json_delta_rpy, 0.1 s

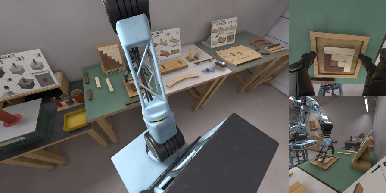R 632 -230 72, 0 -4 -100, -24 -97 4, 132, tips 0 -79 176, 30 124 158, 0 76 179, -30 124 157. Base. Camera -1 156 748, 48 -38 -79, -62 -78 0

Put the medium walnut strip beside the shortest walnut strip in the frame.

{"arm": {"position": {"x": 6.9, "y": 20.6, "z": 1.5}, "rotation": {"roll": 0.2, "pitch": 0.1, "yaw": 4.5}}}
